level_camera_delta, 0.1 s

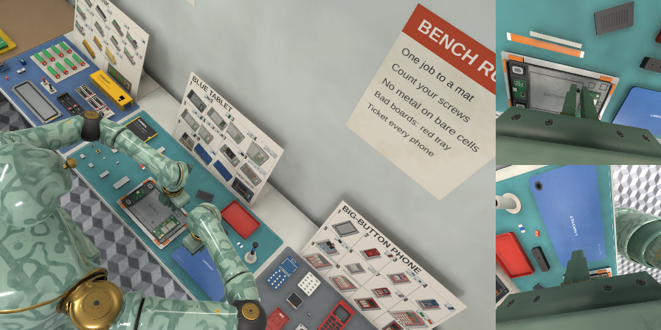R 34 1196 445, 0 100 0, -69 0 -72, 0. L -66 1233 599, -1 100 0, 72 1 -69, 9. Base. Camera 1282, 13 84 53, 99 -15 0

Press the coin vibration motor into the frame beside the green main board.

L522513486500500499498 B500500500
